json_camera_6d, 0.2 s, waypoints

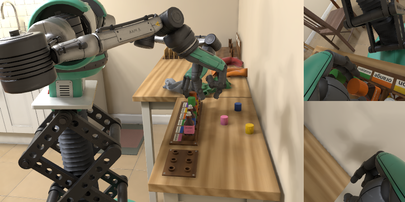R 151 -17 782, 7 93 36, 99 -10 7, 11, tips 15 29 124, 15 65 126, 6 44 74, -10 40 66, -21 39 60. L 167 -29 1220, 6 93 36, 78 -27 57, 37, tips 15 -21 124, 24 -73 126, 6 -73 126, -10 -41 63, -22 -40 57. Camera 524, -7 -93 -35
{"right": {"position": [0.151, -0.017, 0.782], "rotation": [-0.096, -0.353, 0.931, 0.993, -0.097, 0.066], "gripper": 0.011, "thumb": [0.015, 0.029, 0.124], "index": [0.015, 0.065, 0.126], "middle": [0.006, 0.044, 0.074], "ring": [-0.010, 0.040, 0.066], "little": [-0.021, 0.039, 0.060]}, "left": {"position": [0.167, -0.029, 1.220], "rotation": [-0.627, -0.245, 0.739, 0.777, -0.268, 0.570], "gripper": 0.037, "thumb": [0.015, -0.021, 0.124], "index": [0.024, -0.073, 0.126], "middle": [0.006, -0.073, 0.126], "ring": [-0.010, -0.041, 0.063], "little": [-0.022, -0.040, 0.057]}}

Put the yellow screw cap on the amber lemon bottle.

{"right": {"position": [0.151, -0.017, 0.782], "rotation": [-0.096, -0.353, 0.931, 0.993, -0.097, 0.066], "gripper": 0.010, "thumb": [0.015, 0.029, 0.124], "index": [0.015, 0.065, 0.125], "middle": [0.006, 0.044, 0.074], "ring": [-0.010, 0.040, 0.066], "little": [-0.022, 0.039, 0.059]}, "left": {"position": [0.168, -0.029, 1.220], "rotation": [-0.637, -0.242, 0.732, 0.768, -0.271, 0.580], "gripper": 0.038, "thumb": [0.016, -0.021, 0.124], "index": [0.024, -0.073, 0.126], "middle": [0.006, -0.074, 0.126], "ring": [-0.010, -0.041, 0.065], "little": [-0.022, -0.040, 0.059]}}
